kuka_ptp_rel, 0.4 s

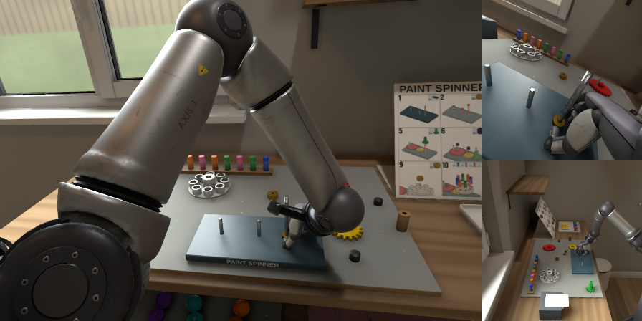R joints 143 30 -68 120 -81 63 69, 289 -455 26, 25 37 -90, 85 -52 2, 17, tips 15 19 91, 14 60 92, 5 36 58, -8 34 51. Torso joints 694. Base. Camera -146 -245 435, 87 -25 -43, -30 -95 -6

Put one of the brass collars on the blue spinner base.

PTP_REL {A1 0.51, A2 -0.78, A3 -1.41, A4 -0.11, A5 -1.22, A6 0.80, A7 1.24}
GRIP(20.4)
SET_thumb({thumb_x -1.2, thumb_y -0.5, thumb_z -0.8})
SET_index({index_x -0.1, index_y -1.6, index_z -0.8})
SET_middle({middle_x 0.0, middle_y -0.1, middle_z 2.2})
SET_ring({ring_x 0.0, ring_y -0.3, ring_z 2.2})
